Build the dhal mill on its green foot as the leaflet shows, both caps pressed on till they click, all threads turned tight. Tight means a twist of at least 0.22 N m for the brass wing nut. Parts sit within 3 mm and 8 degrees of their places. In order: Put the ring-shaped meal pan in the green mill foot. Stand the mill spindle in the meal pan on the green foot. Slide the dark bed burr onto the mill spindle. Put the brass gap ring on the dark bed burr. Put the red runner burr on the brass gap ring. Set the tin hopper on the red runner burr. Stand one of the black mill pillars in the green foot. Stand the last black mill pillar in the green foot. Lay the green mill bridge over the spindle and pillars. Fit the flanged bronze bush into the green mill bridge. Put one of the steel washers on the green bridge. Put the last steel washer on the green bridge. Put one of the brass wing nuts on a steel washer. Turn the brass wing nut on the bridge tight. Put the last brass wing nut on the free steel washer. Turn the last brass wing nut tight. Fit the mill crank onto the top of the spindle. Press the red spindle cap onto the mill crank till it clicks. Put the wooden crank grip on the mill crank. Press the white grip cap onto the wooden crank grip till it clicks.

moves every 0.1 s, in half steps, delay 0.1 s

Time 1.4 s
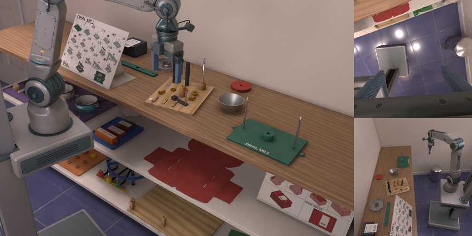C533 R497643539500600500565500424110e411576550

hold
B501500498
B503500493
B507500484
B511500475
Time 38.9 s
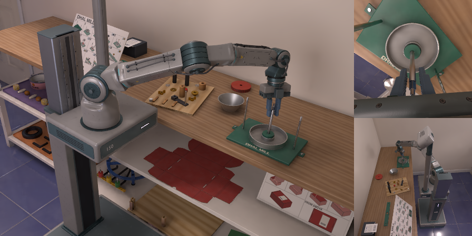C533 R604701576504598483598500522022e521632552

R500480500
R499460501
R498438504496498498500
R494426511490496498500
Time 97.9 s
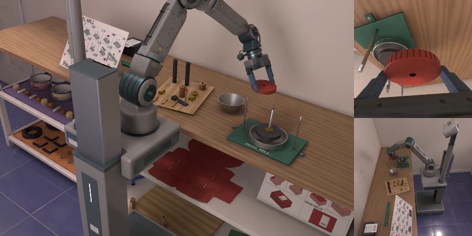C533 R601687610535584459576500565100e511593604

R508454399500518500500
R508460399498518499500
R506480405498520499500
R504502417498524499500e516506492
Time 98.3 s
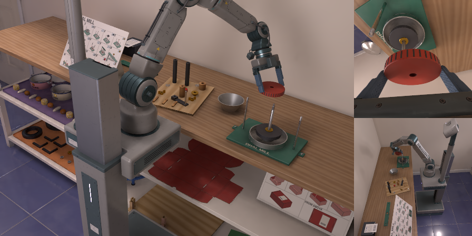C533 R603679588529584454584500553100e511589595

R502520448500520500500
R500524480498514499500
R498514496
R497502500
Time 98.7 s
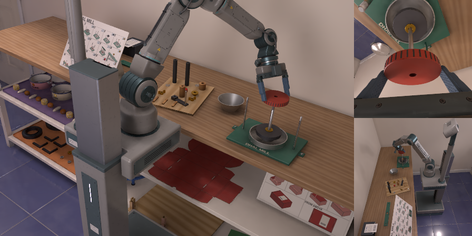C533 R604683575522584450591500541100e515591595

R497494500500500500500
hold
R499494502
R499500502
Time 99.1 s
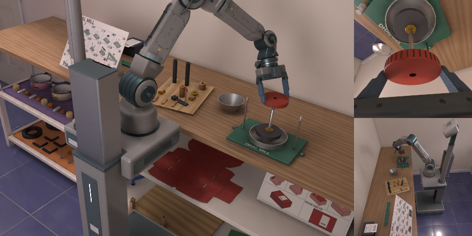C533 R604684575521584450592500540100e515591595

R497506500
R499512502
R499516502
R497514500
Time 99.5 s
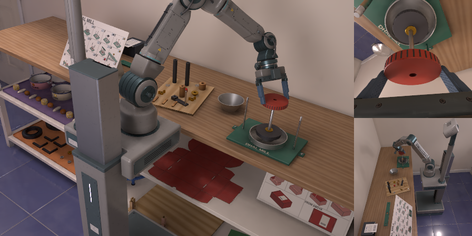C533 R604686575521584450592500540100e516592596

R497508500
R499500502
hold
hold
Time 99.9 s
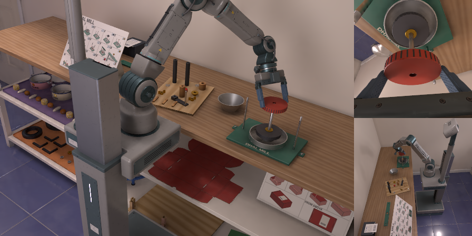C533 R604689575521584450592500540100e517593597

R497494500
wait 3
R497494500
hold
hold
R497514500
R497536500
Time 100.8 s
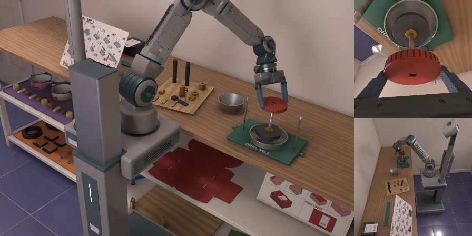C533 R604689575522584450592500540100e517593597

R499554502
R499558502
R497560500
R499560502
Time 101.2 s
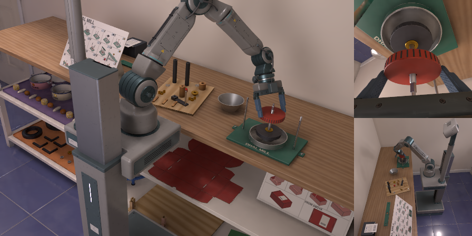C533 R604702575522584450592500540100e522598600

R499554502
R499546502
R497528500
R497516500
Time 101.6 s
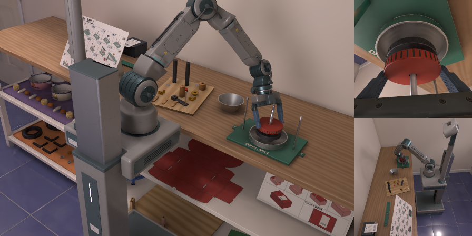C533 R604715576521584450592500540100e527604604

hold
hold
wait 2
R498500499500500500510
hold
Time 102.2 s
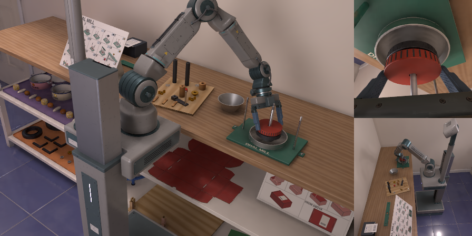C533 R604716576521584450592500540100e528606605

R500500500
hold
hold
hold
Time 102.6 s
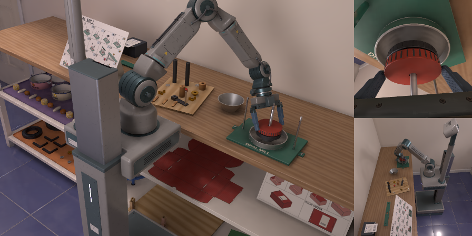C533 R604716575521584450592500540110e528606605

R500480500
R500456500500502500500
R498428499
R497410500500504500500e463458479
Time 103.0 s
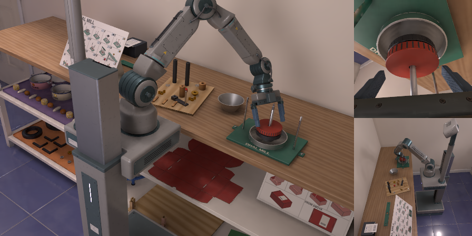C533 R604710575521584450592500539110e526603603

R496398505500506500500
R492398517500506500500
R482412539500506500500
R469434562500506500500
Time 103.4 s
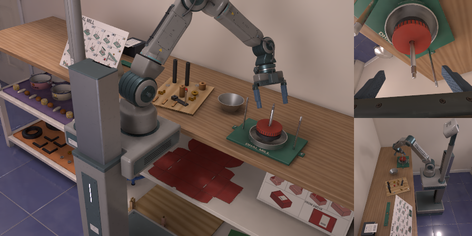C533 R602689578519584449593500536110e518594598

R463472583500506500500
R458504592498506499460
R457524593497506500460
R456532595500506500460
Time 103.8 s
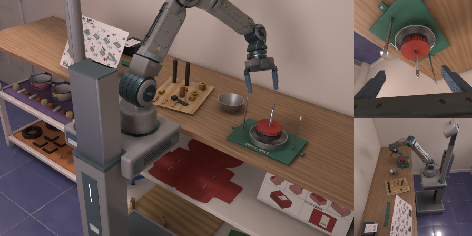C533 R594684595518584448595500532092e511592601

R455536592502504501460
R457536591500504500468
R458536592500504500500
R457538593500504500500e488532551
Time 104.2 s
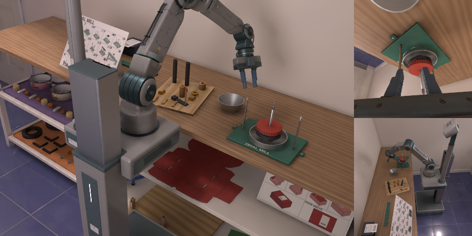C533 R584691615516584448596500529036e508596611

R458542589500504500500e488536554
R460550583500504500500e492540549
R467560571502504501500e498544544
R475564554502504501500
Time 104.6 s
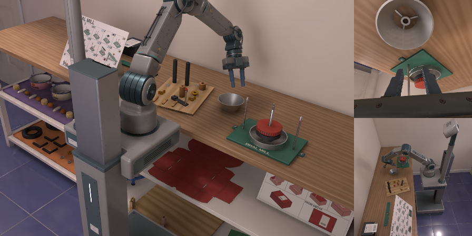C533 R575701634514584447597500526036e506604622

R484554533500504500500
R492540514
R498522503503502500500
hold
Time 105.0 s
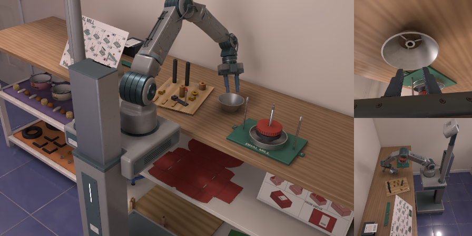C533 R572712640513584447597500523036e507612629

R501500498500500500500
hold
R500502500
R497516498
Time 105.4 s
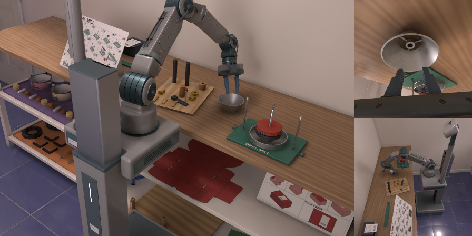C533 R572712640513584447597500523036e507613629

R494534495
R495544496
R498546499
R500546500
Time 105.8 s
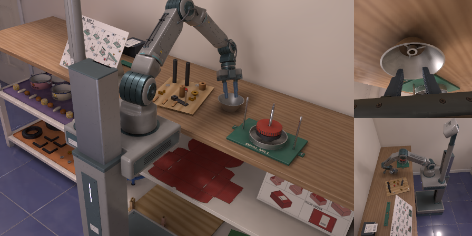C533 R571719639513584447597500523036e508615630

R500546500
R500540500
R500532500
R500520500
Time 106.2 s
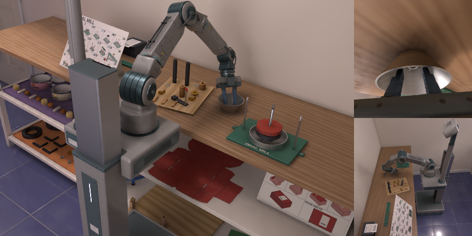C533 R571729639512584447597500523036e510621633

hold
hold
R500498500500500500464
hold
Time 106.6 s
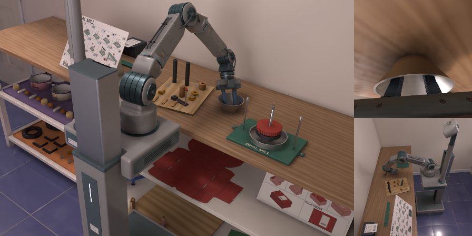C533 R571730639512584447597500523036e511622634

hold
hold
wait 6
R501480498
R501454498
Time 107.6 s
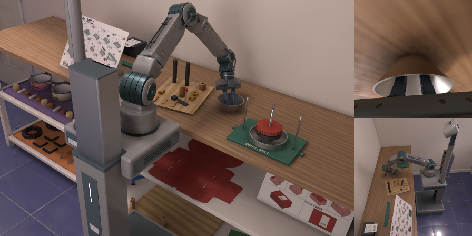C533 R571730639512584447597500523023e511622634

R502426497
R503410492
R510404477
R518404461
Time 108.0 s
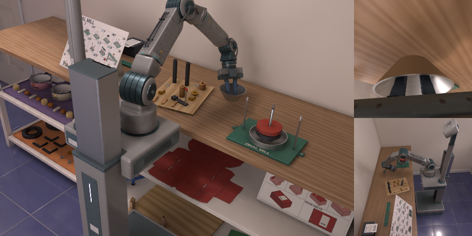C533 R572714638513584447597500523023e508614629

R529414444
R534428430e498456458
R539444419e502464458
R542456414
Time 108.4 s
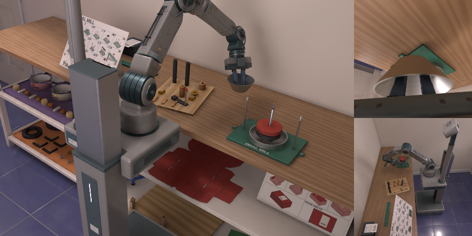C533 R579697625513584447597500523023e507602619

R545464408
R546466406
R546466406
R545466408
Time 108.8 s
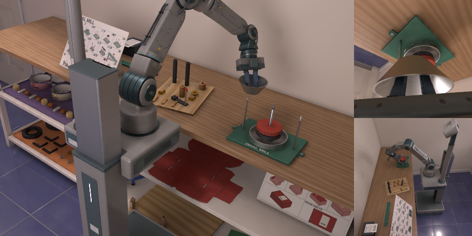C533 R588689606512584447597500523023e510597610

R545466408
R545470408
R544476412
R540484420
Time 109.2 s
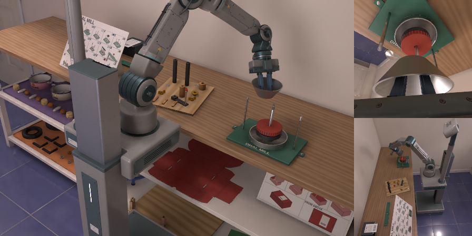C533 R598682586513584447597500523023e514593601

R529498441
R517512465
R507512488
hold
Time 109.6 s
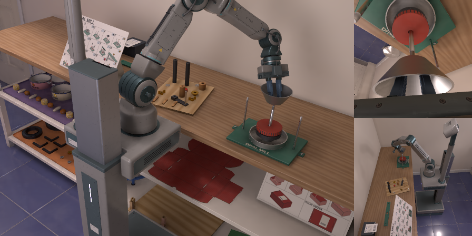C533 R604683575513584447597500523023e518594596

R500498500
hold
R500500500
R499506502
R499512502
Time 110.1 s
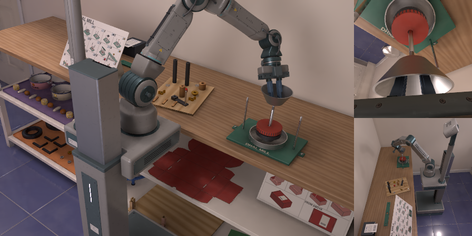C533 R604683575513584447597500523023e519594596

R500518500
R500522500
R500520500
R500516500
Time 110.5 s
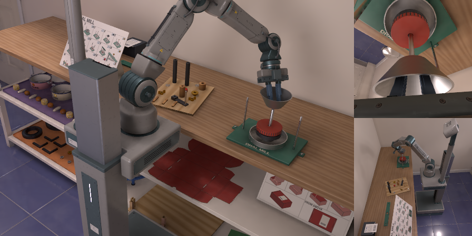C533 R604687575513584447597500523023e520595597

hold
hold
hold
R498516499e504508511
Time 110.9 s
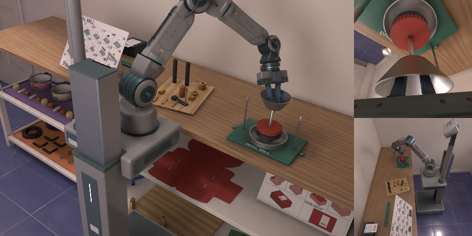C533 R604689575513584447597500523023e521596598

R500534500
R502548501
R499554502
R500558500
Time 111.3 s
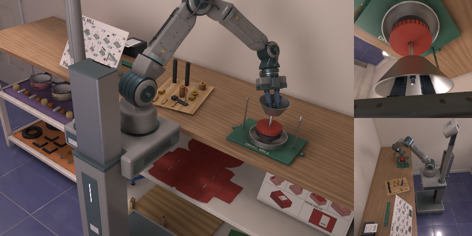C533 R604696575513584447597500523023e523599600

R500558500
R500550500
R500540500
R500528500
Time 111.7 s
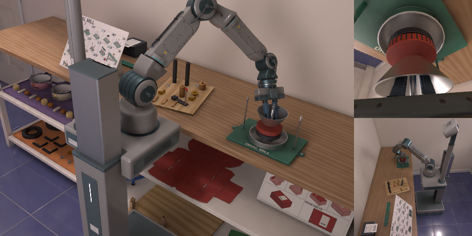C533 R604708575513584447597500523023e527604604

R500518500
hold
hold
hold
R500500500502500501511
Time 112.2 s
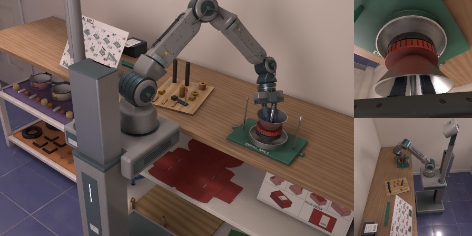C533 R604711575513584447597500523023e529606605

hold
hold
hold
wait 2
R500478500
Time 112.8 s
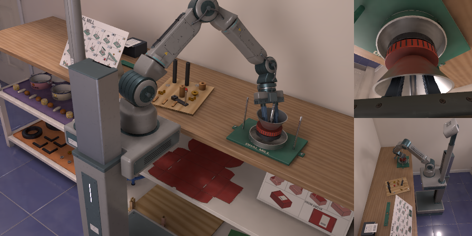C533 R604711575512584447597500523034e529606604

R499452502
R497424500
R498404503500502500500
R490398515506506499500
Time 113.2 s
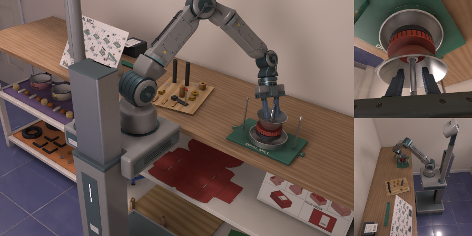C533 R604702575512584447597500523034e525601602

R475402531508510499500
R458424556510512500500
R444452578510514500500e452476506
R438480589510512500500e455484515
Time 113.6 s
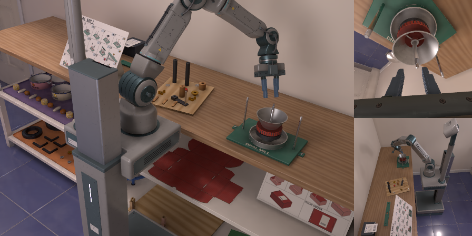C533 R599682582510587451599498517034e516592596

R433496592509510502500
R431504591507510501500
R433508592507510501500
R434510593509510502500
